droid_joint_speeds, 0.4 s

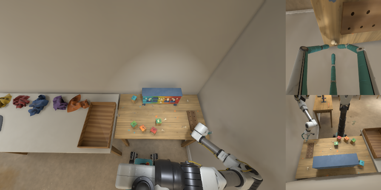R joints 1 73 -42 109 25 -76 78, 385 -606 870, 11 -52 -84, 83 -42 37, 34, tips 0 -24 199, 20 12 199, -20 12 199. Torso joints 528. Base. Camera 43 -7 2040, 54 5 -84, 8 -100 -1

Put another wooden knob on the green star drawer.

[0.08, -0.20, -0.04, -0.28, -0.05, 0.04, -0.05, 0.95, 0.000, 0.032, -0.009, -0.040, -0.023, -0.012, 0.038, -0.023, -0.012, 0.000, 0.000, 0.000, 0.000]
